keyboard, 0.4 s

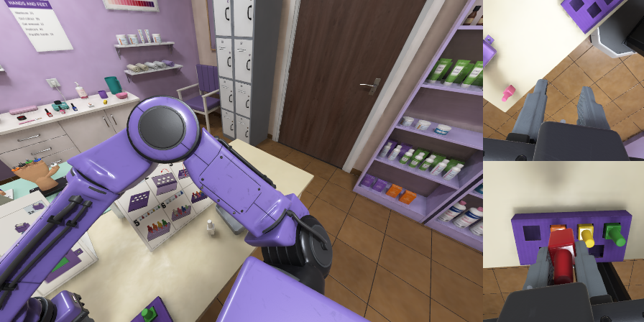R -334 499 42, 1 100 1, 57 -1 82, 27. L -385 298 -107, 0 100 0, 99 0 -12, 36. Base. Head -62 39. Camera 1460, 0 63 78, 100 0 0

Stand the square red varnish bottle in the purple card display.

R> a15 f60 s36 e6 x9
